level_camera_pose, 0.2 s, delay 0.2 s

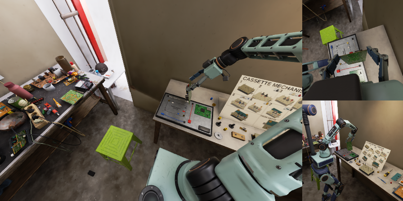R 253 454 474, -47 87 15, 40 6 91, 105. Base. Camera 1461, 0 80 60, 100 0 0
R563614369453587515540506591105 B500500500

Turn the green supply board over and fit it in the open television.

R556615357420551532538502592095
